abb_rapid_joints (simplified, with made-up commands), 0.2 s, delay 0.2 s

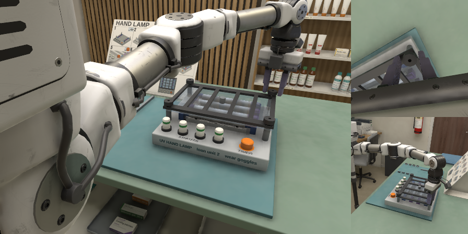R joints -3 98 91 43 83 96 157, 895 -217 117, 0 0 -100, -29 -96 0, 35. Torso joints 621. Base. Camera 145 -184 394, 82 32 -48, 36 -93 1
MoveAbsJ [-3.1,98.4,91.4,42.6,83.2,95.5,157.2], v10, fine, tool0;
g_MoveTo 35.0;
Set_torso [620.7];
Set_base [0.0,0.0,0.0];

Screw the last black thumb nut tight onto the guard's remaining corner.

MoveAbsJ [-3.2,98.6,91.9,42.7,82.6,95.2,133.7], v10, fine, tool0;
Set_base [0.0,0.1,0.0];
